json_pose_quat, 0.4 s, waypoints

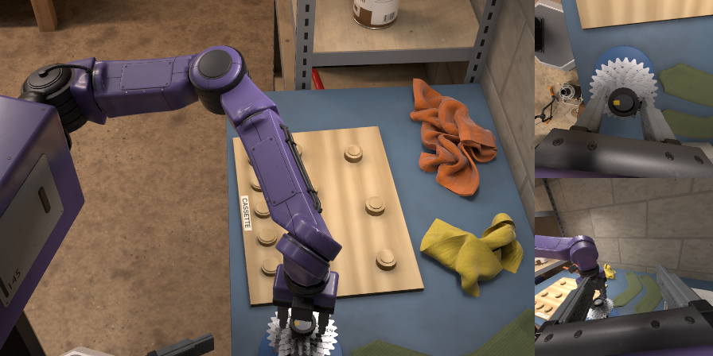R 505 -168 356, 73 68 -7, 69 -72 9, 94. L 561 54 141, 0 0 -100, 99 11 0, 53. Base. Camera 673 -536 1210, -18 62 -76, 96 28 0
{"right": {"position": [0.505, -0.168, 0.356], "rotation": [0.221, -0.666, -0.300, -0.646], "gripper": 0.094}, "left": {"position": [0.561, 0.054, 0.141], "rotation": [0.001, 0.667, 0.745, -0.001], "gripper": 0.053}, "base": [0.000, 0.000, 0.000]}

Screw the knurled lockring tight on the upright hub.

{"left": {"rotation": [0.001, 0.597, 0.803, -0.001], "gripper": 0.013}}
